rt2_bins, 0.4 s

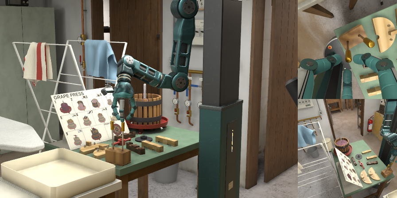R 220 286 215, 3 1 -100, 50 -86 0, 27, tips 0 -22 153, 19 11 153, -19 11 152. Base. Camera -900 1703 621, 56 -81 -18, -82 -57 0

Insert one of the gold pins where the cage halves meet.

0 129 127 109 128 128 128 255 128 142 122 112 119 119 144 119 119 128 128 128
